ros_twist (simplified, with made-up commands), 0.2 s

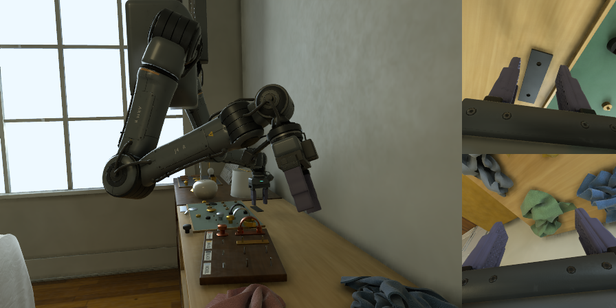R 284 -480 288, 21 -39 -90, 42 86 -27, 94. L 371 587 45, 0 0 -100, -96 -28 0, 50. Base. Camera 87 -1114 448, 9 99 -9, 100 -9 -3

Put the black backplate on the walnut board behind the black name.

right_twist: {linear: {x: 0.000, y: 0.000, z: 0.000}, angular: {x: 0.00, y: 0.00, z: 0.00}}
right_gripper: {position: 0.094}
left_twist: {linear: {x: -0.011, y: 0.055, z: 0.000}, angular: {x: 0.00, y: 0.00, z: -0.20}}
left_gripper: {position: 0.050}
cmd_vel: {linear: {x: 0.000, y: 0.000}, angular: {z: 0.00}}
